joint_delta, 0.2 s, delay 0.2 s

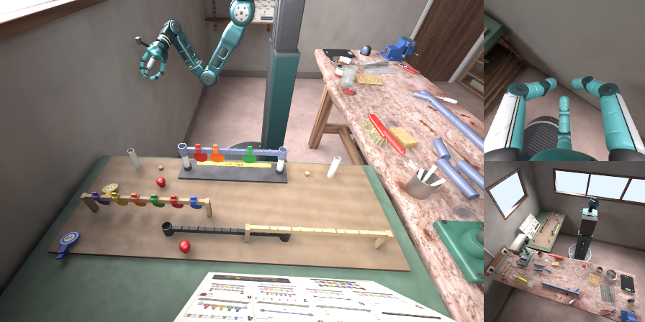R joints 7 25 128 62 -104 114, 530 92 172, 57 27 -77, 8 -96 -27, 30, tips 0 -23 152, 20 12 152, -20 12 152. Torso joints 557. Base. Camera 117 1118 612, -3 -71 -71, -100 3 1

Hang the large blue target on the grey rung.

R498499499497501499499t500499500i500500500m499501500 B580509635
